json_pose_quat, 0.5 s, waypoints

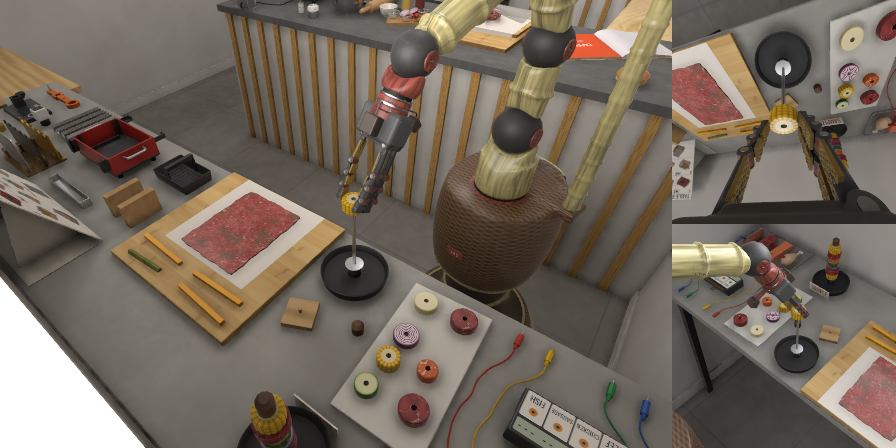R 619 5 246, 50 0 -87, -2 100 -1, 46. Base. Camera 1024 493 759, -43 -59 -68, -78 62 -4
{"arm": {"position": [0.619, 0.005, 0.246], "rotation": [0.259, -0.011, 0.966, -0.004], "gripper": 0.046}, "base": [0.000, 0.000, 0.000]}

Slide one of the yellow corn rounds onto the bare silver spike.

{"arm": {"position": [0.618, 0.006, 0.129], "rotation": [0.260, -0.011, 0.966, -0.004], "gripper": 0.042}}
